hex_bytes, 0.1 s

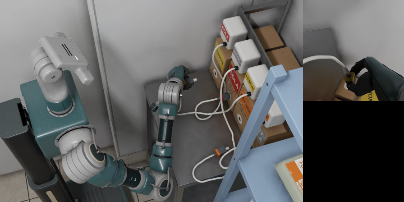R 138 1386 902, 65 70 28, -40 0 92, 22, tips 15 27 125, 24 63 126, 7 64 125, -11 42 56, -22 42 51. Base. Camera 1498, 0 86 51, 100 0 0

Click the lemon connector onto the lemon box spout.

79A86589A84B7EB84BEC1800800800800800800800800800800800800800800800800800800
